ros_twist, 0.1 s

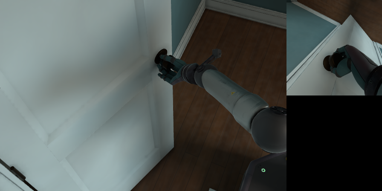R 450 -518 961, 45 -89 -2, -10 -3 -99, 18, tips 12 29 122, 23 66 124, 4 58 123, -12 60 122, -28 88 110. Camera 706 208 1969, -11 -52 -85, -94 34 -8

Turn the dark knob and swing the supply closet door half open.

twist: {linear: {x: -0.080, y: 0.237, z: 0.003}, angular: {x: 0.18, y: -0.55, z: -0.38}}
gripper: {position: 0.004}
thumb: {thumb_x: 0.000, thumb_y: 0.000, thumb_z: 0.000}
index: {index_x: 0.000, index_y: 0.000, index_z: 0.000}
middle: {middle_x: 0.000, middle_y: 0.000, middle_z: 0.000}
ring: {ring_x: 0.000, ring_y: 0.000, ring_z: 0.000}
little: {little_x: 0.000, little_y: 0.000, little_z: 0.000}
